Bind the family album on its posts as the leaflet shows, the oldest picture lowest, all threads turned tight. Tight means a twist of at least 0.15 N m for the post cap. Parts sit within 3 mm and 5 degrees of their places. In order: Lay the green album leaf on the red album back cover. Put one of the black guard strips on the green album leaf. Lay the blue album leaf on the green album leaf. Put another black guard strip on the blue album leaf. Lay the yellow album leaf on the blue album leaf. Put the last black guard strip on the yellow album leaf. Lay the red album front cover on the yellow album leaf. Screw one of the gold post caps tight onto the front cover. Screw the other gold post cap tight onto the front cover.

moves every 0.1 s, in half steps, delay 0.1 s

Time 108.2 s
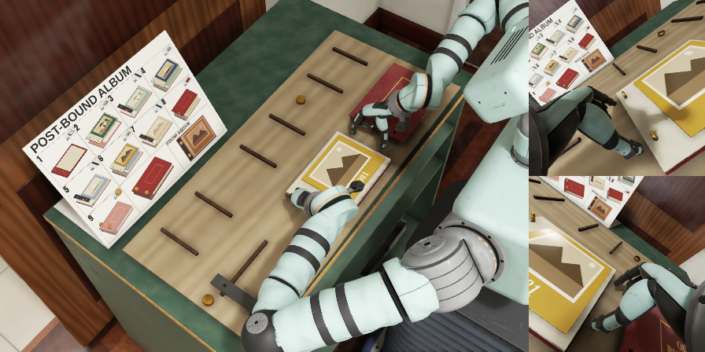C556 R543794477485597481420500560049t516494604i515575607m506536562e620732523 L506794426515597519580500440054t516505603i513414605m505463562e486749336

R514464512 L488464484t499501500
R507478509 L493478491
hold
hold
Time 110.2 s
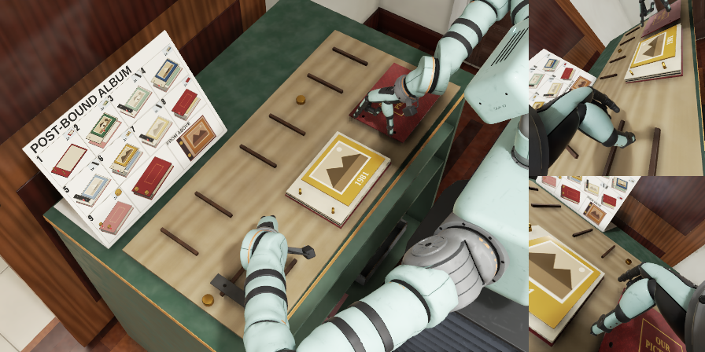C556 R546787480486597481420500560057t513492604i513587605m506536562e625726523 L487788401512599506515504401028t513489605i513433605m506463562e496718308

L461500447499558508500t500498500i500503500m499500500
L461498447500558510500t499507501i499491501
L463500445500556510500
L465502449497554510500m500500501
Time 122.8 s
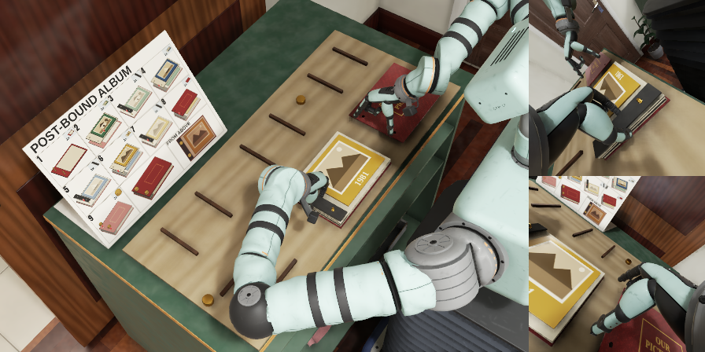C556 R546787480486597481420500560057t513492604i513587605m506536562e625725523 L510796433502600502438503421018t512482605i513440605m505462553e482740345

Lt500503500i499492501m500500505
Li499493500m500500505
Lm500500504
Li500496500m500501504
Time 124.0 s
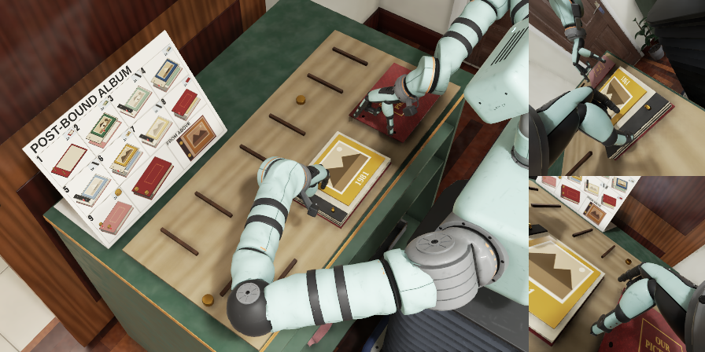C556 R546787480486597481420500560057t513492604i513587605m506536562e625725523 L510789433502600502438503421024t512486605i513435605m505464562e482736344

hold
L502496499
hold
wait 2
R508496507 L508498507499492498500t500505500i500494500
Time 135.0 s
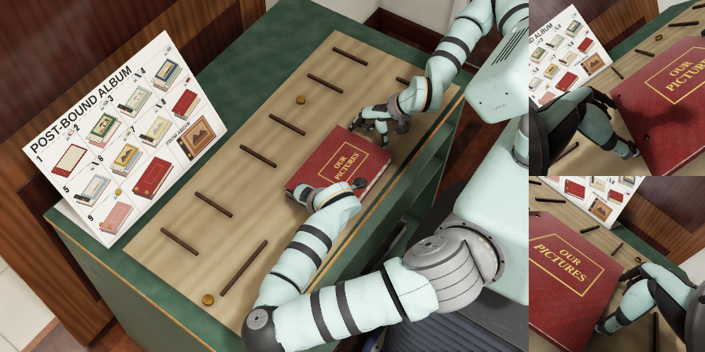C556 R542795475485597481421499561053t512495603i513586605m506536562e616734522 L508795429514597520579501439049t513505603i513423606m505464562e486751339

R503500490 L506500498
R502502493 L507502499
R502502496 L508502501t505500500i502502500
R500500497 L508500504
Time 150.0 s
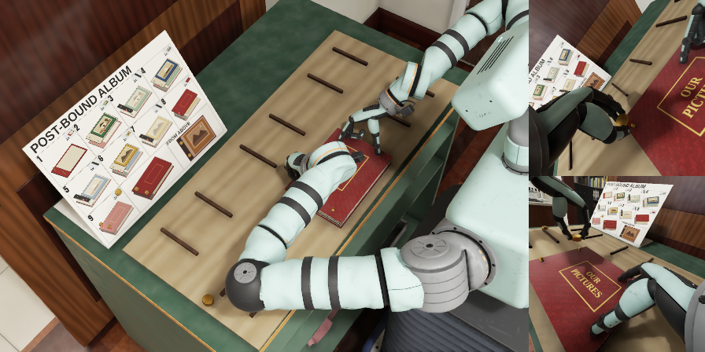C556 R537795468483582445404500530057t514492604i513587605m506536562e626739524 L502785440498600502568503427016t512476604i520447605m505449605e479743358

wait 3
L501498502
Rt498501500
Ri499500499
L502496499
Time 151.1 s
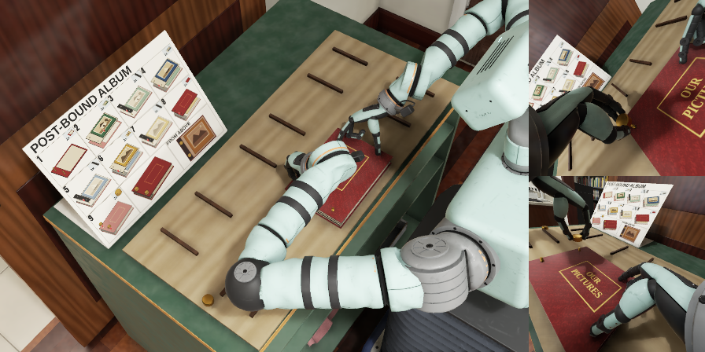C556 R537795468483582445404500529058t513491604i513587604m506536562e626739524 L502785440498600502568503427016t512476604i520447605m505449605e479743358

Ri499494502 L502496499e494420512
Ri499492502 L502496499e497408512
Ri499490503 Le503406518
Ri499489503 Le509408521
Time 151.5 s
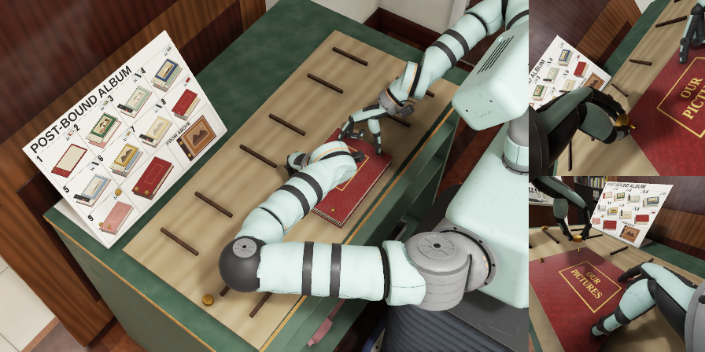C556 R537795468483582445404500530057t513491603i513585604m506536562e626739524 L503785440498600502568503427016t512476604i520447605m505449605e479729360

Rt498503501i500489502 Le515412526
Ri500489502 Le523416533
Re497504500 Le530414535
Rt498503500i499491501 Le536418540
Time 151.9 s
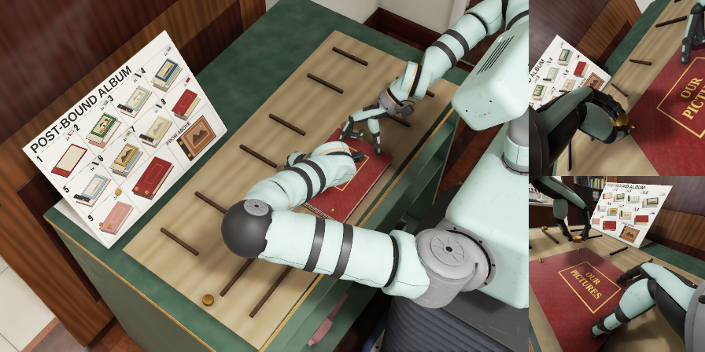C556 R536795468483582445405500530055t513491604i514582606m506536562e626739524 L503785440498600502568503427016t512476604i520447605m505449605e482709366

Rt498503500 Le539428541
hold
Rt498503500 Le509486508
Rt498503500 L499496498
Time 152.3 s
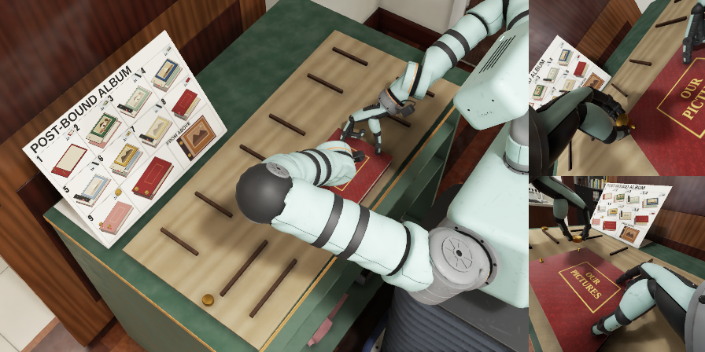C556 R537795468483582445404499530053t512492603i514579606m506536562e626739524 L503785440498600502568503427016t512476604i520447605m505449605e488695373

Rt498504500i498494501
Rt499504500
hold
hold
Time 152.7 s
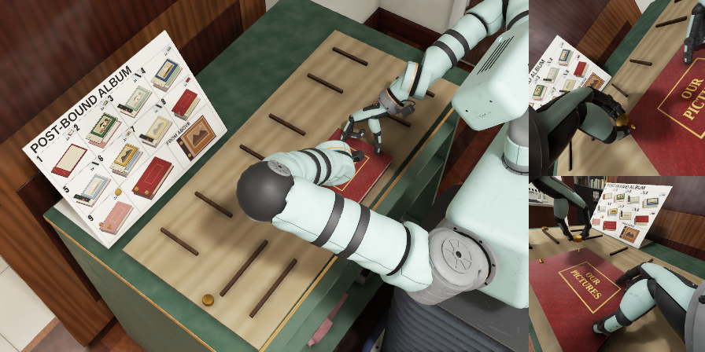C556 R537794468483582445404500530050t513495603i513579607m506536562e626739524 L503785440498600502568503427016t512476604i520447605m505449605e489694373

Rt499502501 L496506498
Ri498495500 L495516496
Ri498496500 L496520498
Rt498502500 L499518498
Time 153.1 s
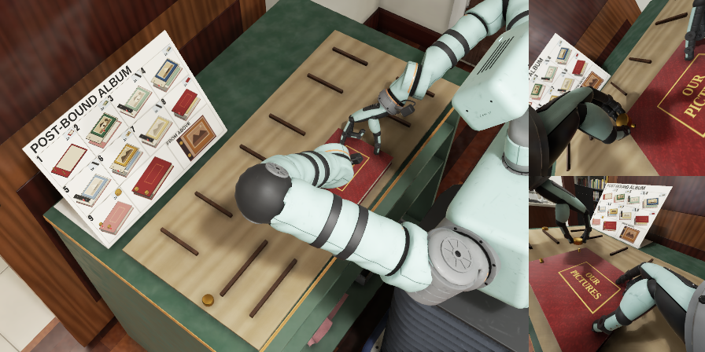C556 R537794468483582445404499530050t513495604i513578607m506536562e626739524 L502788440498600502568503427016t512476604i520447605m505449605e488696373

L499514498
Ri497497500 L499510498
R502504499 L502506499
L502504499
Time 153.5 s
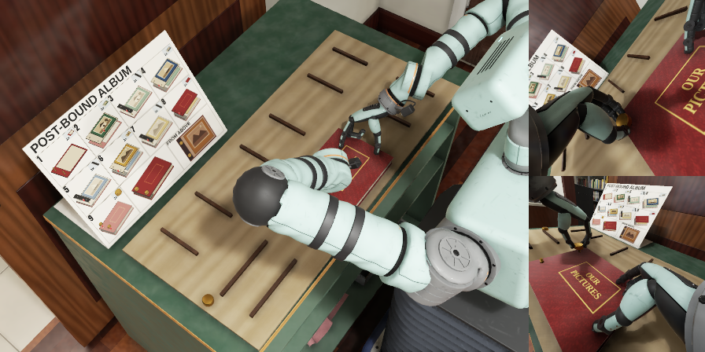C556 R537794468483582445404499529050t513495604i513579606m506536562e626739524 L501791440498600502568503427016t512476604i520447605m505449605e487699374

hold
Ri498497500 L502500496
L503498498
L503498500
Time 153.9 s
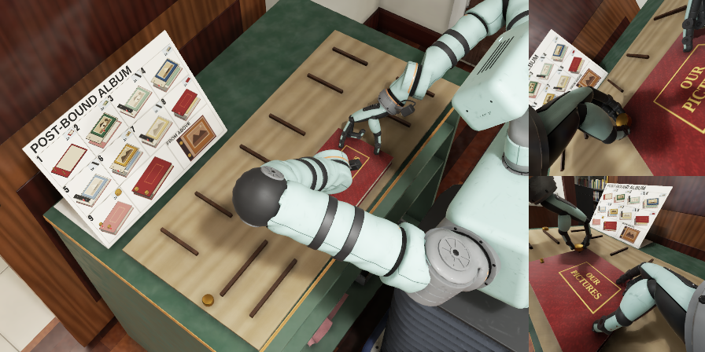C556 R537794468483582445404499529050t513495604i513579606m506536562e626739524 L501792440498600502568503427016t513476604i520446605m505449605e487700375

Rt499501500 L501500502
L500500503
Ri498496500 L498500501
L498498497
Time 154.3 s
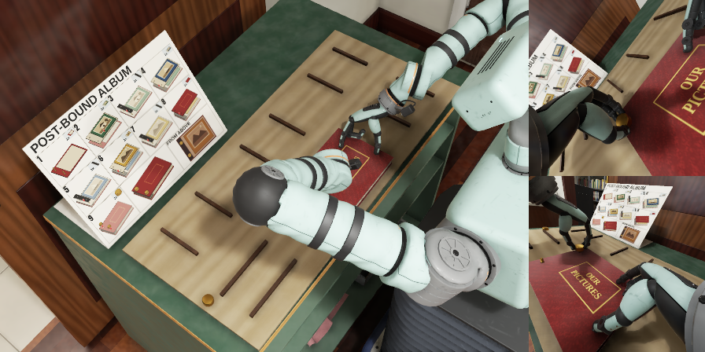C556 R537794468483582445404499529050t513495604i513579606m506536562e626739524 L501792440498600502568503427016t512476604i520447605m505449605e487700375

L499498496
hold
Ri498495501 L503500498
L503502498
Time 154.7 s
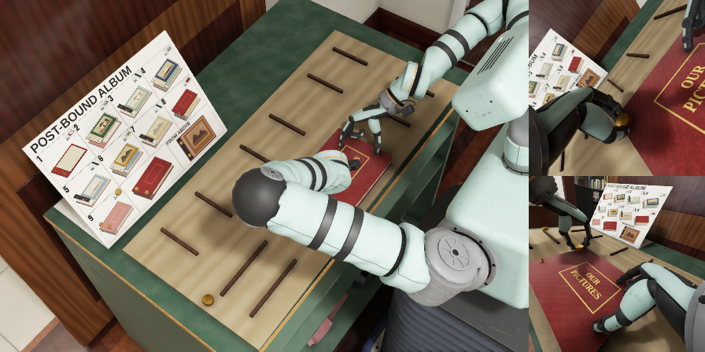C556 R537794468483582445404499529050t513495604i513579606m506536562e626739524 L501792440498600502568503427016t512476604i520447605m505449605e487700375

Rt499501500i498494501 L502502499
Rt500501499 L500502500
Lt503483495m499508496
Rt501501500i498495500 L502498499
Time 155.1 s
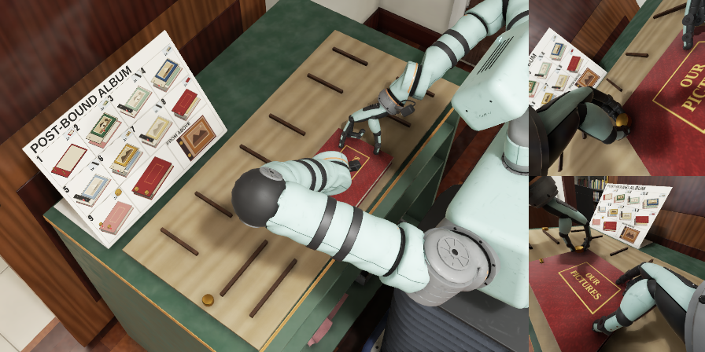C556 R537794468482582445404499529048t513496603i513578607m506536562e627739524 L501793440498600502568503427016t512476604i520447605m505449605e486701375

Rt500499501i498496500
Rt500497502
Rt499497501
Rt499497500i498497500
L502498499500502500500
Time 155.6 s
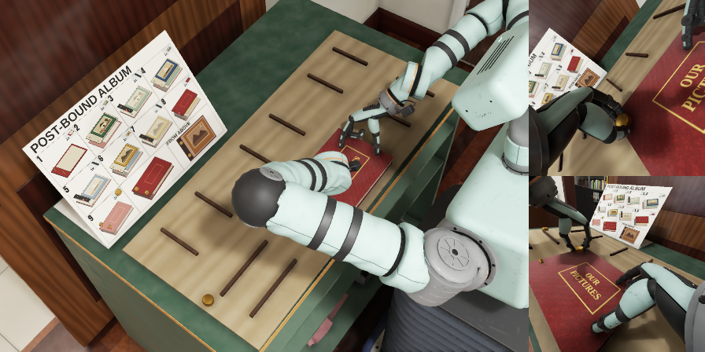C556 R537794468482582445404499529051t513493604i513578606m506536562e627739524 L501793440498600502568503427016t512476604i520447605m504449605e486701375

L502498499500518500500
L500498500500538500500
L500498500499568498500e492496458
L502500499499598498500m501506498
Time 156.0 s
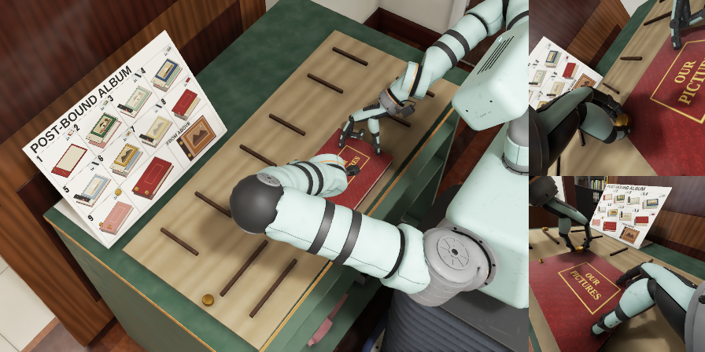C556 R537794468482582445404499529053t513492604i513578606m506536562e627739524 L501793440498600502557503418016t513477604i520447605m504450604e485702371

Ri498496500 L502500499500612500500e509470485
L502498499502614499500
L502498499502614499500
L503498500500614500500e517498561
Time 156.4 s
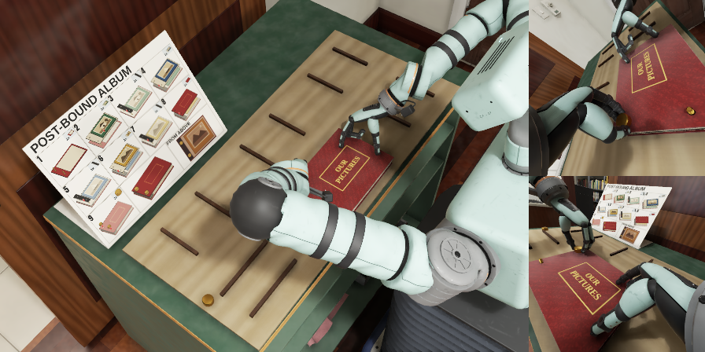C556 R536794468482582446404499530053t513492604i513578606m506536562e627739524 L502793440500600503480503402016t513476604i520447605m505449605e487695369

L503498500500614500500e497534545
Ri499496501 L500498497497614500500e487558538
Re490496500 L499500496497614502500
Ri499495501 L498500497498612501500e513546569
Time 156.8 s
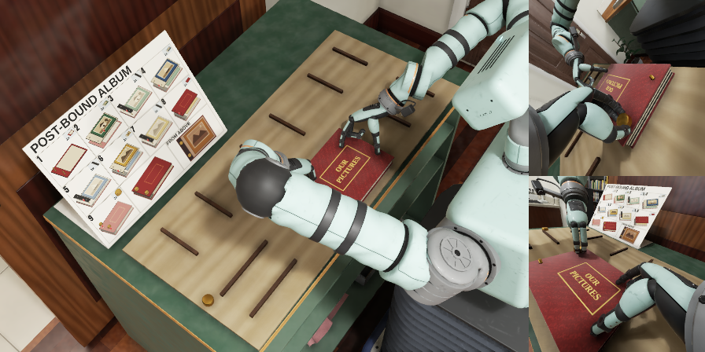C556 R537794468482582445404499529052t513492604i513577606m506536562e627739524 L502793440503600502412504453016t513476604i520446605m505449605e488700379

Ri498495500 L499500498500614500500t502484495m499508495
Ri498496500 L500500497498614501500
Ri497496500 L500500497500612503500e539522573
Ri497496500 L499500498501612502500
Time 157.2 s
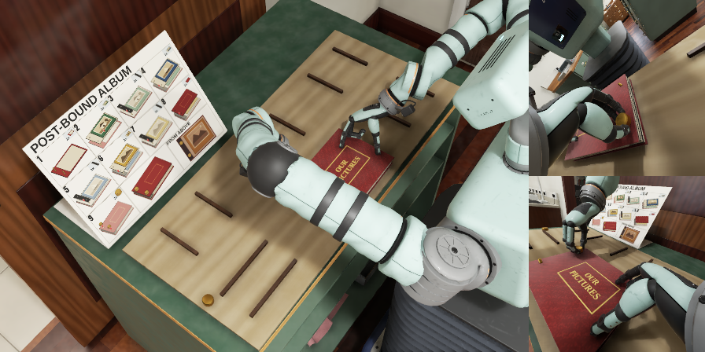C556 R537795468482582445404499529052t513492604i514577607m506536562e626738524 L502793440503600499407503537016t512475604i520446605m504448605e493708395

L498498497500614500500
Ri497496500 L498498497500614503500
L499498498500614503500
Ri497496500 L498498497500614500500
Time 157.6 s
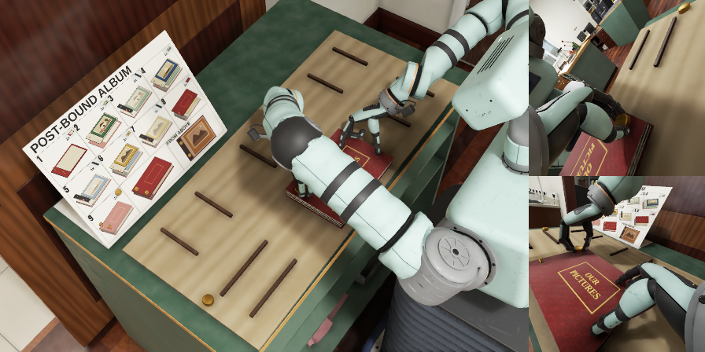C556 R537795468482582445404499529053t513492604i514578606m506536562e626739524 L502793440501600498468502595016t512476604i520446605m504448604e502707407

L498498497500614500500
L498498497501612502500m501507498
Ri497496500 L499498498501612502500
L499498498500606500500
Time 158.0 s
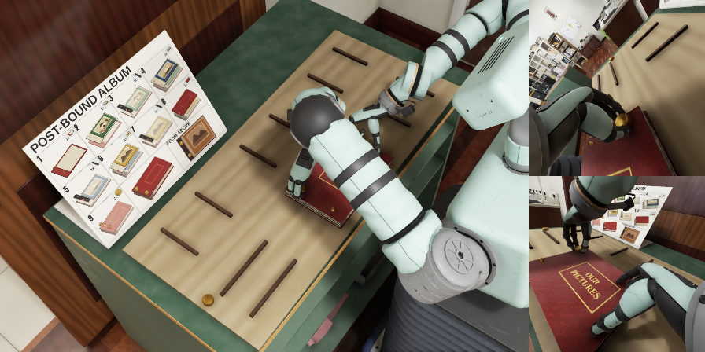C556 R537795468482582445404499529053t513492604i513578606m506536562e626739524 L502793440499600498553502585016t512476604i520447605m504449604e510698410

Ri497495500 L499498498500568500500
L502498499500524500500
hold
Ri497494501 L500498500
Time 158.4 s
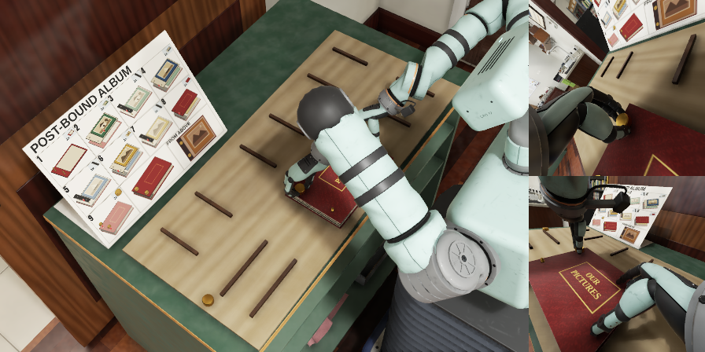C556 R537794468482582445404499529053t513492604i513578606m506536562e626738524 L502793440498600499589503546016t513476604i520447605m505449605e513692408

hold
Lt501490497i499506498m500504498
L501498502t500499500i500501500m500501500
Lt500501500i500499500m500499500
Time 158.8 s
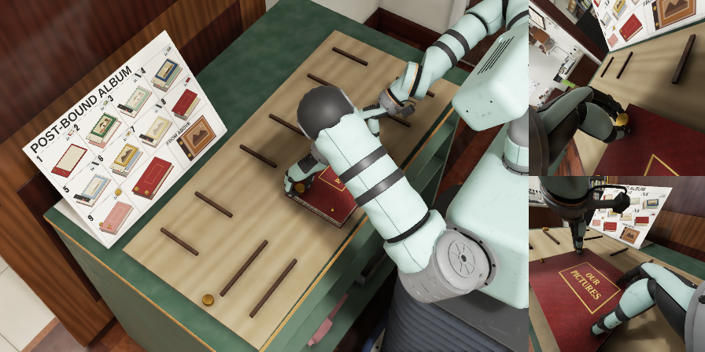C556 R537794468482582445404499529053t513492604i513578607m506536562e626738524 L502793440498600499589503546017t512477604i520446605m505448605e513692408

Ri498496500 Lt500502500i500499500m500498500
Lt500502500i500498500m500498500
Ri498497500 Lt500503500i500498500m500498500
L502498499500492500500t501507500i500492500m500490500
L502496499500478500500i500492500m500488499
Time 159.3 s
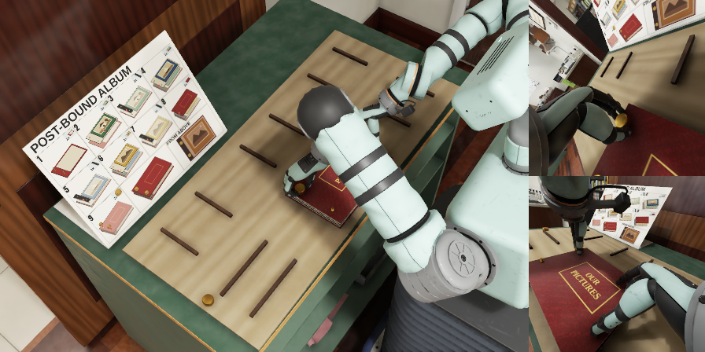C556 R537794468482582445404499529053t513492604i513578606m506536562e626739524 L502793440498600499588503547023t512480604i520443605m505445605e513692408

Ri497498500 L500496500500454500500i500494500
L499496498500422500500t500502500m500497500
L499498498500402500500
Ri497498500 L499498498500396500500
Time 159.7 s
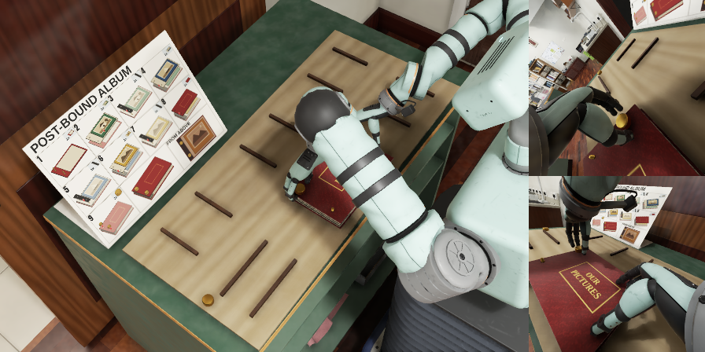C556 R537794468482582445404499529053t513492604i513579606m506536562e626739524 L502793440498600498558503581037t513485604i520436605m505435605e512696410

L499498498500396500500
Ri497499499 L499498498502396499500
L499498496502398499500e462534481
L499500496500398500500
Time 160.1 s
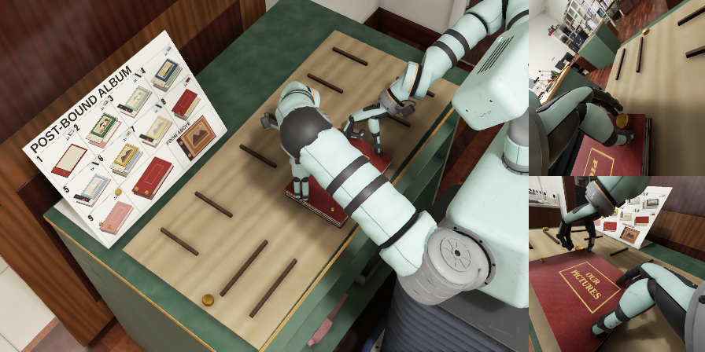C556 R537794468482582445404499529053t513492604i513579606m506536562e626739524 L502793440501600498481502598037t513486604i520436605m505435605e505705409

Ri497499500 L499498496500396500500
L499498496500396500500
Ri497498500 L499500496502398499500
Ri497497500 L499500496502398499500e456498430
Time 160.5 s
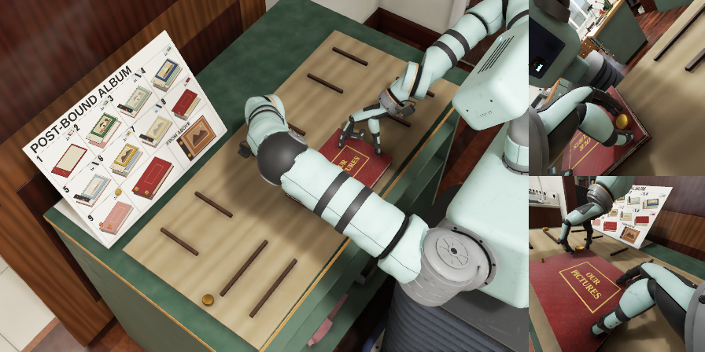C556 R537795468482582445404499529053t513492604i513579606m506536562e626738524 L502793440502600498417503555037t513486604i520436605m505435605e495709399

L499498496502396499500
L500496497501396502500
Ri498497500 L502496496501396502500
L502496496503394500500
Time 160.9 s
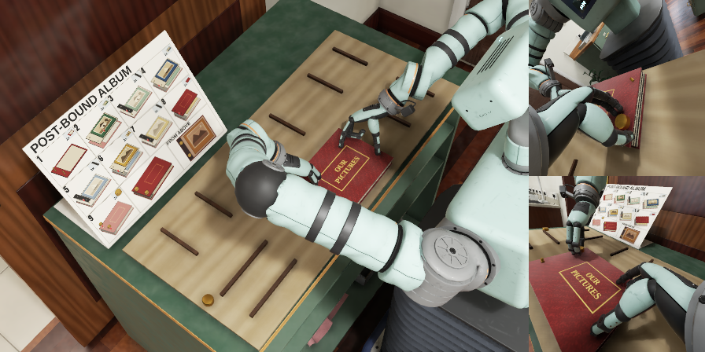C556 R537794468482582445404499529053t513492604i513579606m506536562e626738524 L501793440502600500402502479037t513486604i520436605m505435605e487707383

Ri498496500 L503498498503396500500
L503498498503396500500
Ri498496501 L504496499503396500500
Ri498495501 L504496499501396502500
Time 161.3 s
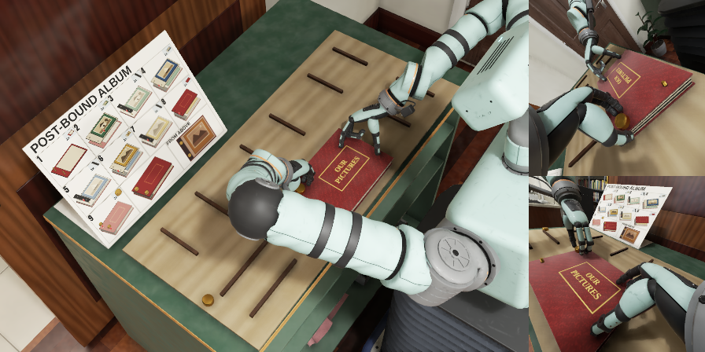C556 R536794468482582445404499529053t513492604i513578606m506536562e626738524 L501793440502600502448502415037t513486604i520436605m505435605e485700369

L504496499501396502500
L503496500501396502500e523474536
L502498499500396503500e507504532
L502500496500396503500e492536529
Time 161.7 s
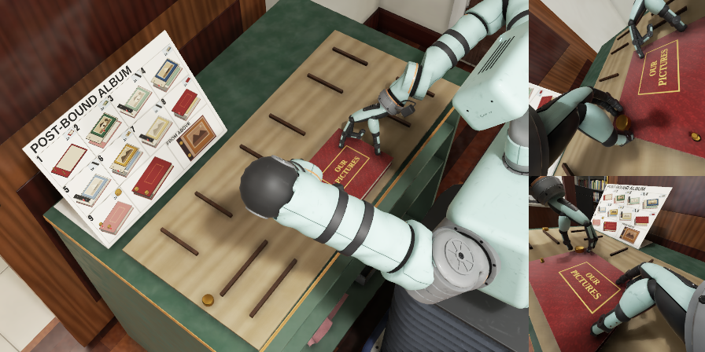C556 R537794468482582445404499529053t513492604i513578606m506536562e626738524 L501793441501600503526503403037t513486604i520436605m505435605e490691374

Ri498496500 L504500495498416504500e487544525
L504500495498460504500
L505498496500492503500
Ri498497500
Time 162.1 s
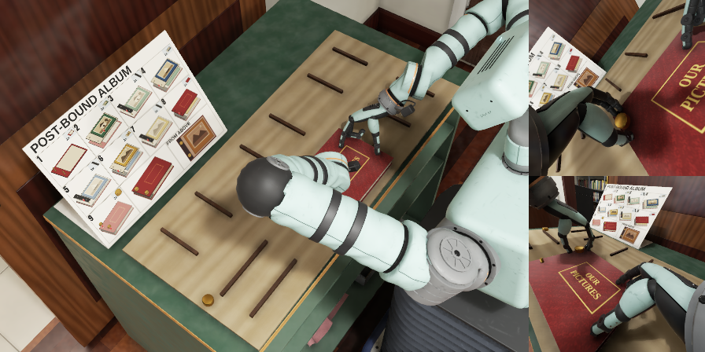C556 R536794468482582445404499529053t513492604i513578606m506536562e626738524 L501794440499600502568502427037t513486604i520436605m505435605e488698378

hold
hold
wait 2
Lt500495500i500505500m500504500
Ri498496500 L500498500t500489500i500510500m500510500
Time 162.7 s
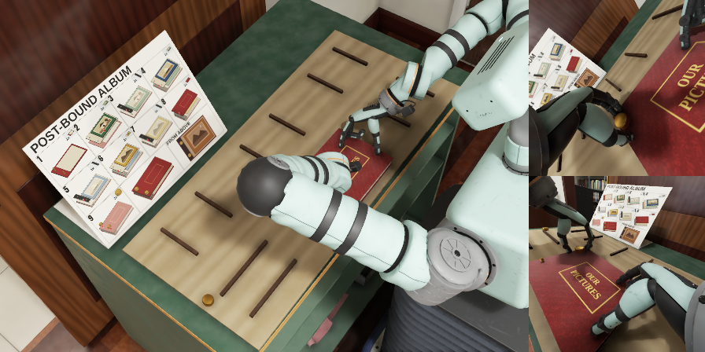C556 R537794468482582445404499529053t513492604i513578606m506536562e626738524 L502793440498600502568503426037t513486604i520436605m505436605e489698378

Lt500494500i499502500m500502500
Lt501481495i499508498m500508497
Lt500498500i500504500m500504500
Ri498495501 Lt500503500
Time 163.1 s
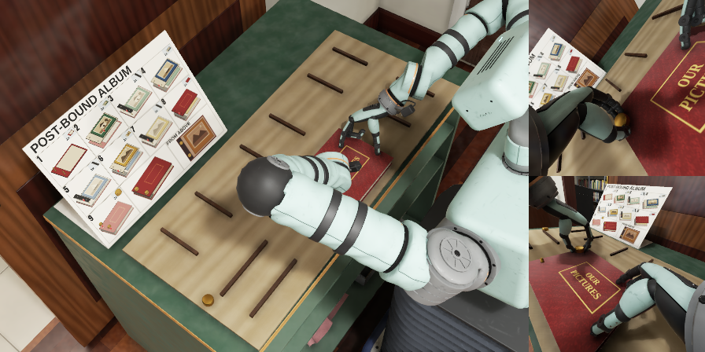C556 R537794468482582445404499529053t513492604i513578606m506536562e626738524 L502794440499600502567503426019t513475604i520444605m505443604e489698378

Lt500493499i500502500m500502500
Ri498494501 L502498499500504500500t502475491i498509497m499508496
L502498499500520500500t505463481i497516493m499514492
Ri498495500 L499498498500540500500t504467483i498515494m499514493
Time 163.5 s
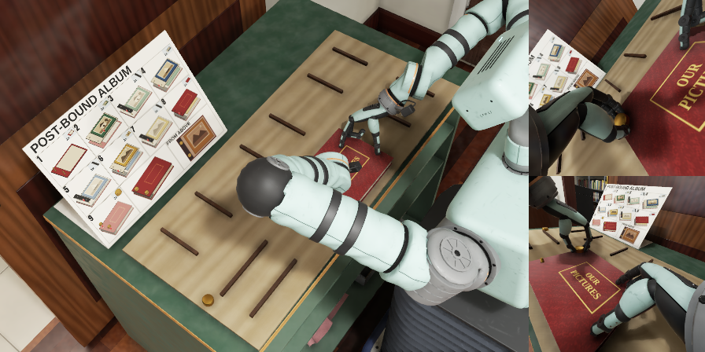C556 R537794468482582445404499529053t513492604i513578607m506536562e626738524 L502794440498600502565503424017t513475604i520445605m505445605e488698378

Ri498496500 L499498498500572500500t504468485i498516494m500515494e486498450
L499496498500600500500t502471486m500514494
L499496498500614500500t501473487i498514495
L500498500502616499500t500476489i499512496m500511495
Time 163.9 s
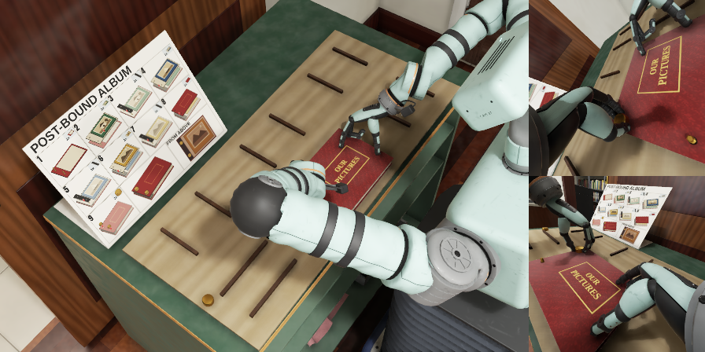C556 R536794468482582445404499529053t513492604i513578606m506536562e626738524 L502794440500600502511502401015t515473604i519446605m505445604e486697369

L500496500502616499500t499479492i499511497m500510497
Ri498497500 L500496500500614500500t498481493i499509498m501508497e507512548
L501496502500614500500t498482494i499508498e495538542
L500498500498616501500t499484494i499506498m500506497e491552547
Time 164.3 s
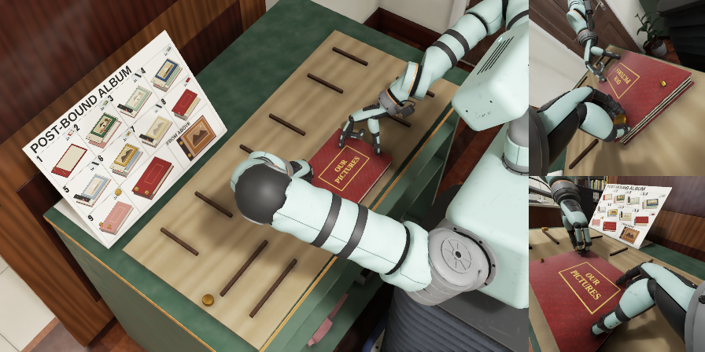C556 R536794468482582445404499530053t513492604i513578606m506536562e626738524 L502793440502600503430503428016t514475604i520447605m505446605e488696374

L500498500498614501500t499486496i499504499m500505498
L503498500498614501500t500489497i499503499m500504499
Ri499497500 L503498500498614501500t500487496i499504499m500506498
L503498500497614500500t501485495i500505498e535534581
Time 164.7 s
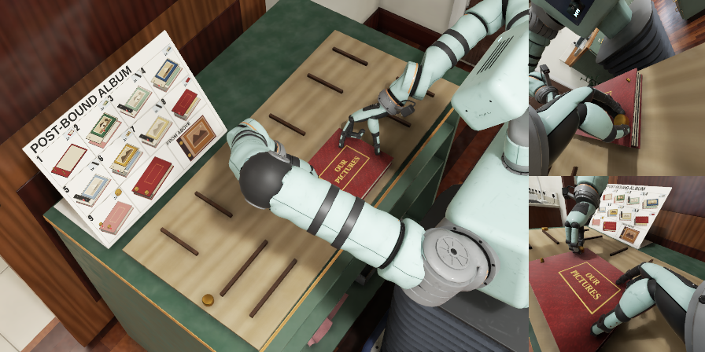C556 R536794468482582445404499530053t513492604i513578606m506536562e626738524 L501794440502600501400502508017t512475604i519446605m505445605e489705386

L503498500498614501500
L504498499500614500500t501484495m500507497
L504496499498614501500t501481494i499507498m500508497
L504496499498616501500t501479493m500509497
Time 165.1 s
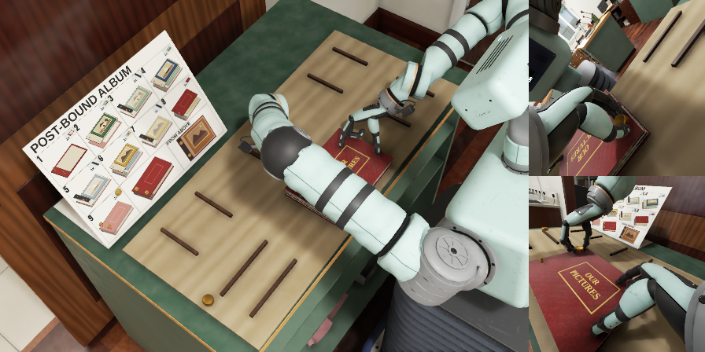C556 R537795468482582445404499529053t513492604i514577606m506536562e626738524 L501794440502600499441502581016t513475604i520447605m505445605e497709402

Ri498496500 L504496499498616501500t501479492i498508497m499509496
L503496498498614501500t500481493i498508498
L502496496498614501500t500482494i499507498e543458517
Ri497495501 L502496496500616500500t500483494m500508497
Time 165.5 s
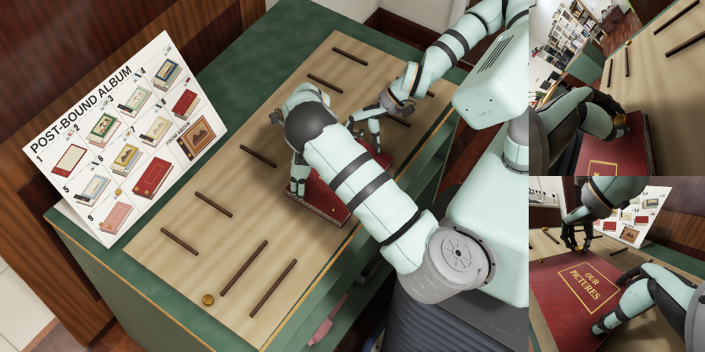C556 R537795468482582445404499529053t513492604i514577606m506536562e626738524 L501794441500600498524502597016t513474604i519446605m505445605e507703410

L502496496500616500500
Ri497494501 L501496494500606500500t500484494i499506498
L501496494500566500500m500507497
Ri497495500 Lt500485495i499505499
